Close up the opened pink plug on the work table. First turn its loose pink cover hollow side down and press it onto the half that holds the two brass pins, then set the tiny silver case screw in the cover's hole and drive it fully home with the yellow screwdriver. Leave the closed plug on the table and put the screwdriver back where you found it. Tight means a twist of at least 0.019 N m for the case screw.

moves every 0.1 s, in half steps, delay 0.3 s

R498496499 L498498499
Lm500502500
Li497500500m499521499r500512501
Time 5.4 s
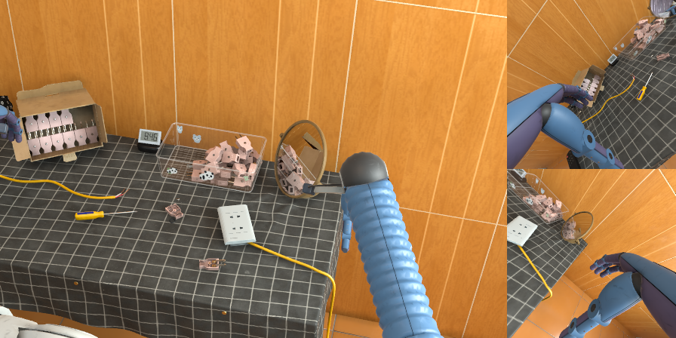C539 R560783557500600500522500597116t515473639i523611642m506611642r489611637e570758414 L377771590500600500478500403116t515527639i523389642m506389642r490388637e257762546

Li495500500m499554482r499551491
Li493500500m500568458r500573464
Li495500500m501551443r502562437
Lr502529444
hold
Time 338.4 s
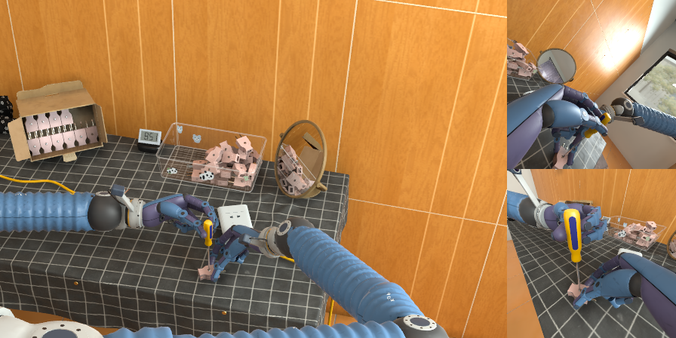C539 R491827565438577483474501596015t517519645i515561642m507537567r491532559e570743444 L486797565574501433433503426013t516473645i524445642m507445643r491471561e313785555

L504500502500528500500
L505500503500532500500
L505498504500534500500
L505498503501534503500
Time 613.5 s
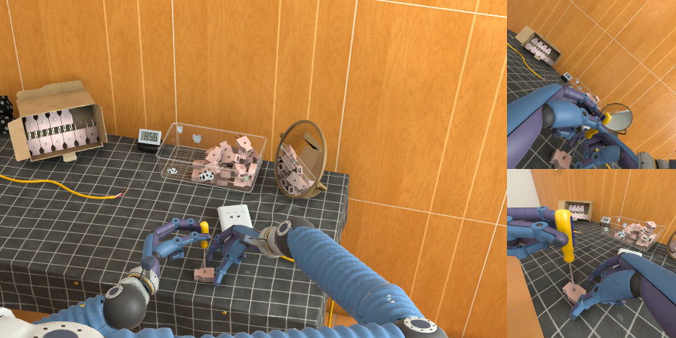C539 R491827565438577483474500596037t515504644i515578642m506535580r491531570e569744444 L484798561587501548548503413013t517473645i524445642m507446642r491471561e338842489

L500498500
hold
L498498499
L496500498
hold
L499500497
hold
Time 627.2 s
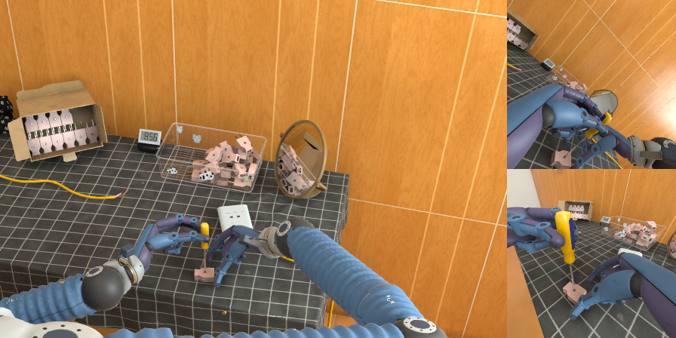C539 R491827565438577483474500596037t515504644i515578642m506535580r491531570e569744444 L484798561598501518518503402013t518473645i524445642m507446642r491471561e321834507

L497500507499526502500e471458553
L498500504500518500500
hold
hold
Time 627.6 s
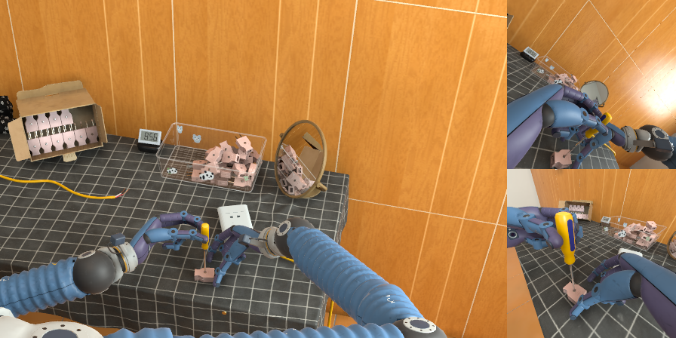C539 R491827565438577483474500596037t515504644i515578642m506535580r491531570e569744444 L484798562600501500500504400013t518473645i524445642m507445642r491471561e314828516

hold
hold
L498502504499512502500
L499502506499524502500
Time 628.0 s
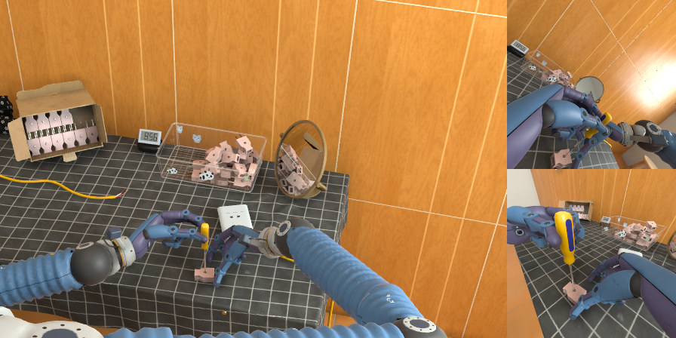C539 R491827565438577483474500596037t515504644i515578642m506535580r491531570e569744444 L484798562599501489489504401013t518473645i524445642m507445642r491471561e312824520

L498500508500530500500
R498496499 L499500506500532500500
L498500508499532502500
L498500508499532502500
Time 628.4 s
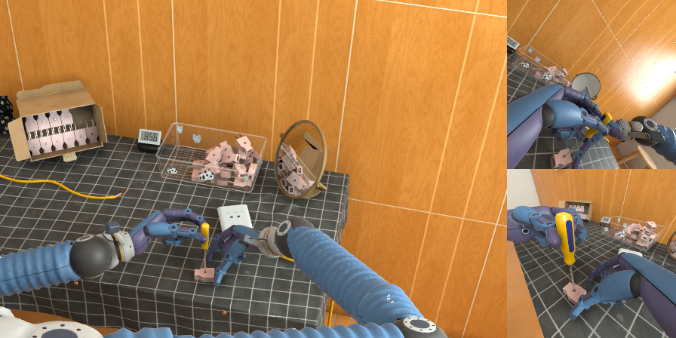C539 R491827565438577483474500596037t515504644i515578642m506535580r491531570e569744444 L484798562598501479479503402013t518473645i524445642m507446642r491471561e310820526

L499502506499532502500
L501502507501532503500
L501500507501532503500
L501500507500528500500
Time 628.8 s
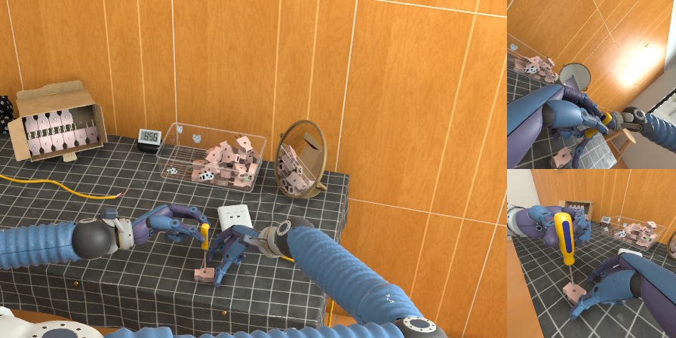C539 R491827565438577483474500596037t515504644i515578642m506535580r491531570e569744444 L484798562590501457457503410013t518473645i524445642m507445642r491471561e307806539

L500500504500518500500
L497500501
hold
hold
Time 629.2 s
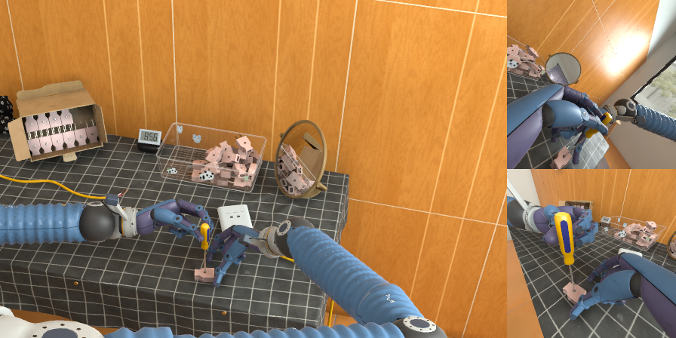C539 R491827565438577483474500596037t515504644i515578642m506535580r491531570e569744444 L484798563580501440440503420013t518473645i524445642m507446642r491471561e308791550

hold
L502500501499512502500
L503500504499524502500
L504500506500530500500
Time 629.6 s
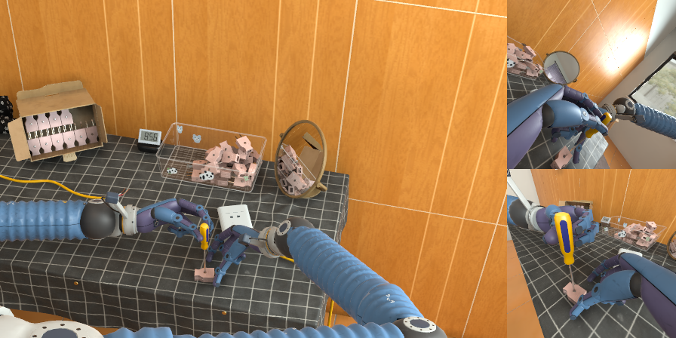C539 R491827565438577483474500596037t515504644i515578642m506535580r491531570e569744444 L484798563579501439439503421013t518473645i524445642m507445642r491471561e309789552

L502500505502530501500
L503500504502530501500
L503500504501530503500
L505500504499532502500
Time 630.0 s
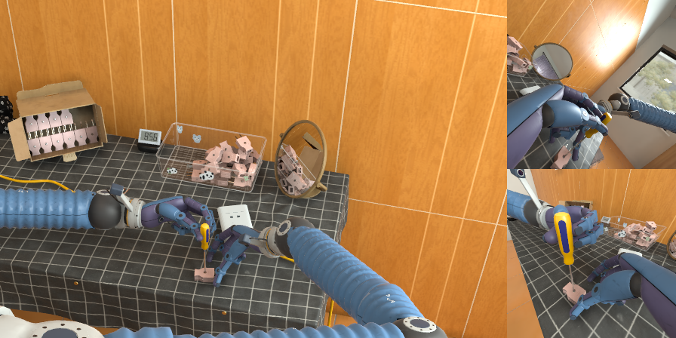C539 R491827565438577483474500596037t515504644i515578642m506535580r491531570e569744444 L484798563568501427427503432013t518473645i524445642m507446642r491471561e313782556

L505500504502532501500
L503500504502530501500
L504500502501528503500
L502500501499518502500
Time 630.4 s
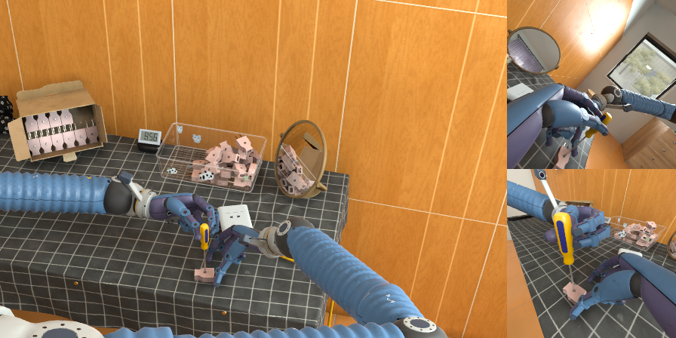C539 R491827565438577483474500596037t515504644i515578642m506535580r491531570e569744444 L485798563550501414414503450013t518473645i524445642m507445642r491471561e323773561

hold
hold
L496500498
hold
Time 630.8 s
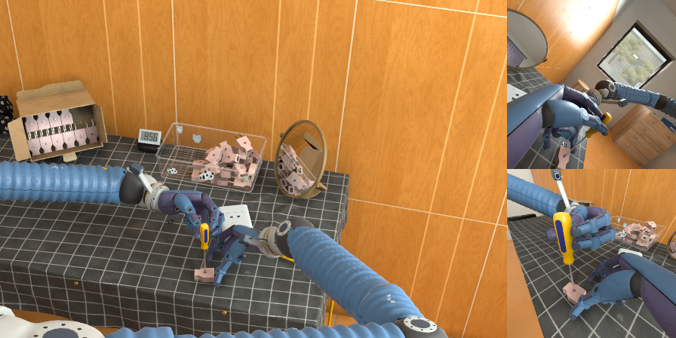C539 R491827565438577483474500596037t515504644i515578642m506535580r491531570e569744444 L485798564536501407407503464013t518473645i524445642m507445642r491471561e333768562

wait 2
L495500497502488501500
L493500497500478500500
L489500495500472500500
L493500497500472500500
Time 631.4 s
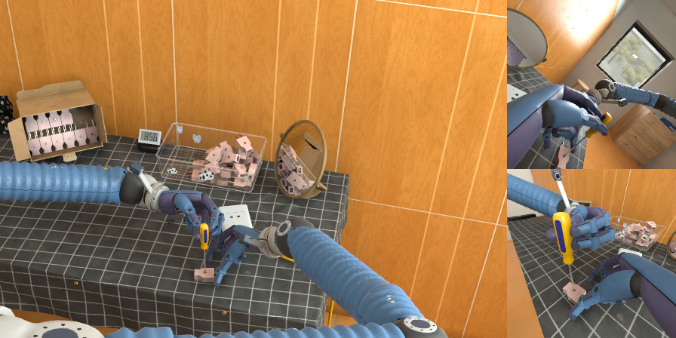C539 R491827565438577483474500596037t515504644i515578642m506535580r491531570e569744443 L485798564536501407407503464013t517473645i524445642m507445642r491471561e333768563

L497498496500482500500
L501496498
L501494498
L498492499
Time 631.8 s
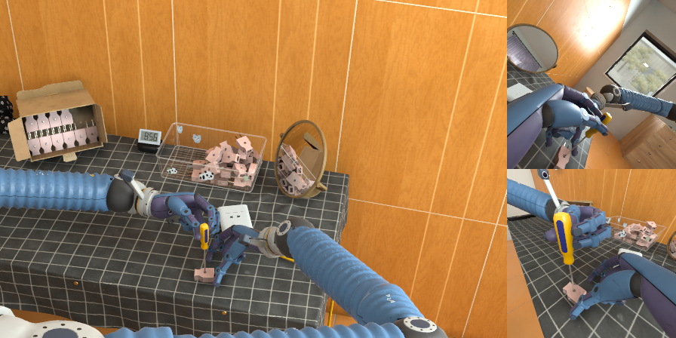C539 R491827565438577483474500596037t515504644i515578642m506535580r491531570e569744443 L485798563552502414414503448013t517473645i524445642m507445642r491471561e323772561

L498488499
L497484496500496500500
L494488493500478500500
L489494490501458498500
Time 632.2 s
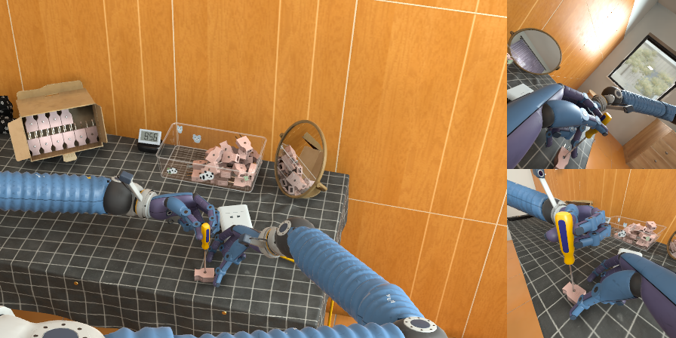C539 R491827565438577483474500596037t515504644i515578642m506535580r491531570e569744444 L485798564554501416416503446013t517473645i524445642m507446642r491471561e322773561

L485498489501446498500
L486496487500442500500
L490498484500442500500
L492500485498444499500
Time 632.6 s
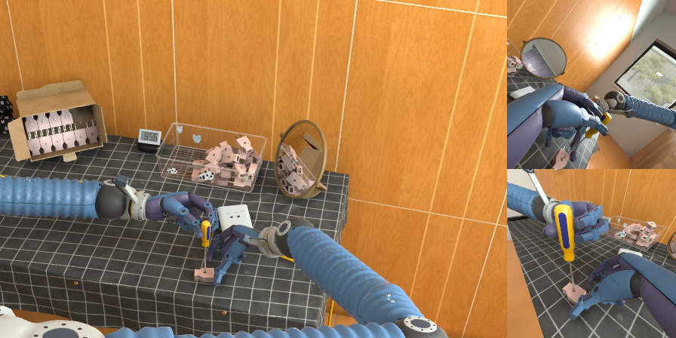C539 R491827565438577483474500596037t515504644i515578642m506535580r491531570e569744444 L485796563566502425425503434013t517473645i524445642m507446642r491471561e315777559

L493500486499446497500e510640390
Re498498508 L494496484501442498500e530630384
R499496497 L495494482501436498500e554632366
L498496481499432497500e582632344
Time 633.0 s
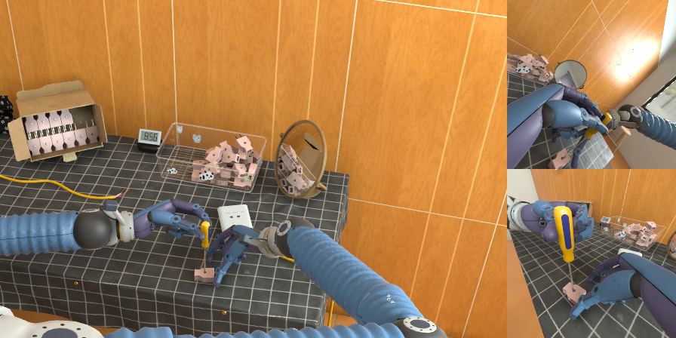C539 R491827565438577483474500596037t515504644i515578642m506535580r491531570e569744443 L484797562588502453453503412013t517473645i524445642m507446642r491471561e306802542

L500498480499426497500e611624329
R497496501 L502498481501424498500e621592349
L504496482502432496500e617560378
L504494486502448496500e597534411
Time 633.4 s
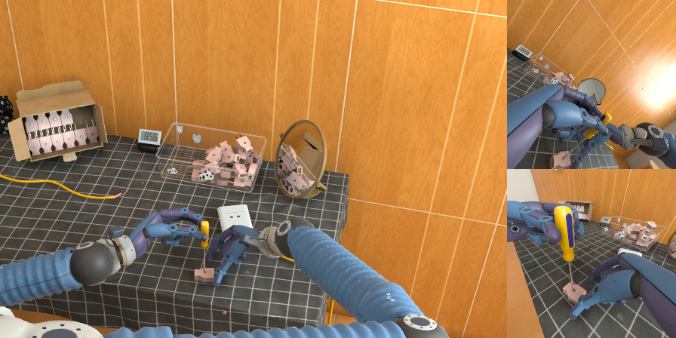C539 R491827565438577483474500596037t515504644i515578642m506535580r491531570e570743444 L484797562600502500500503400013t517473645i524445642m507446642r491471561e315828517

L502498490499470497500e559516450
L502500496e526504481
L500502500
hold
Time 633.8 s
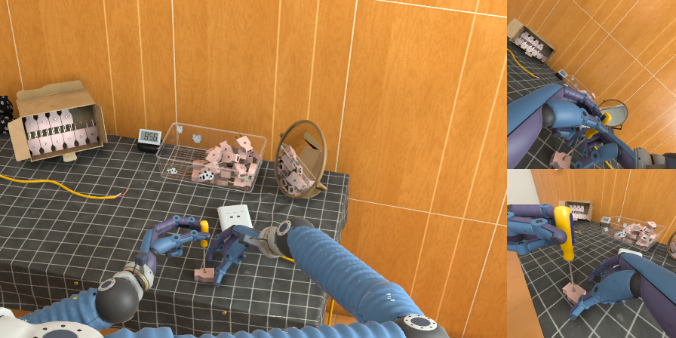C539 R491827565438577483474500596037t515504644i515578642m506535580r491531570e569743444 L483797561590501544544504410013t517473645i524445642m507446642r491471561e336841492

hold
hold
hold
hold
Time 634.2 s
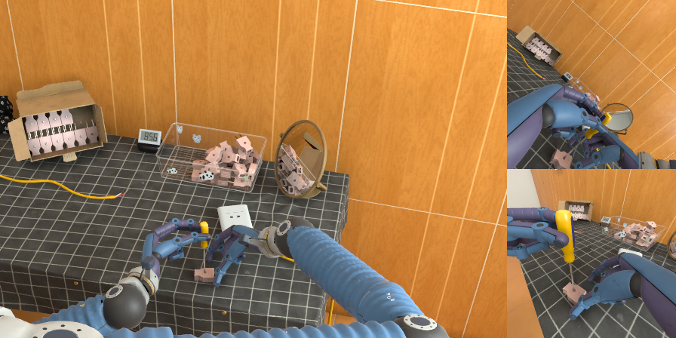C539 R491827565438577483474500596037t515504644i515578642m506535580r491531570e569743444 L483798561587501549549503413013t517473645i524445642m507446642r491471561e338842489

hold
L498496499
L498498499
R498496499
L498500499
L498500499
L498500499
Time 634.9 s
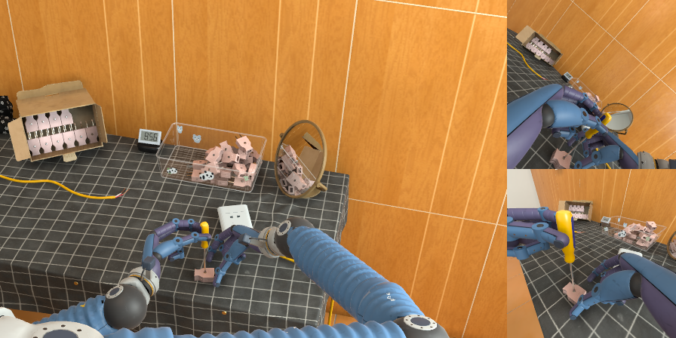C539 R491827565438577483474500596037t515504644i515578642m506535580r491531570e569743444 L484798561587501549549503413013t517473645i524445642m507446642r491471561e338842489

hold
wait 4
L497500501500512500500
L496502503500522500500
L493502506500528500500e448484549
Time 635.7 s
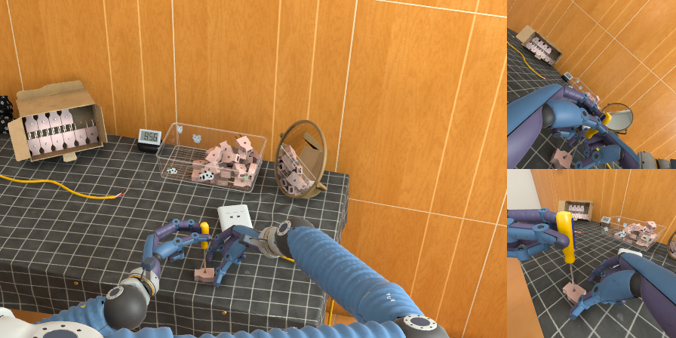C539 R491827565438577483474500596037t515504644i515578642m506535580r491531570e569743444 L484798561587501549549503413013t517473645i524445642m507446642r491471561e338842489

L493502506500530500500e448478555
L495502506500530500500e450476556
L496502505499528502500e452472555
L497500505499528502500
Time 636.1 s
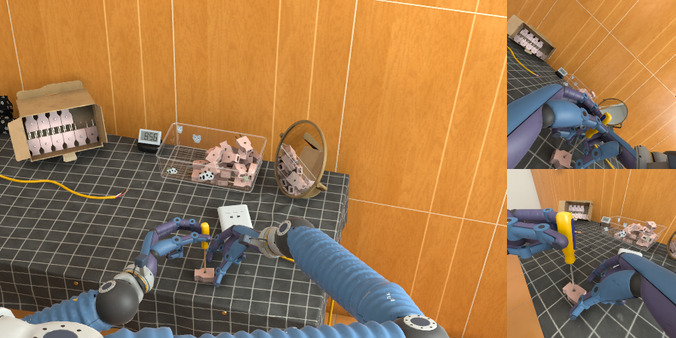C539 R491827565438577483474500596037t515504644i515578642m506535580r491531570e569743444 L484798561592501540540503408013t518473645i524445642m507446642r491471561e332841494

L497500507500530500500
L497502507500530500500
L495502506499530502500
L497502505499530502500
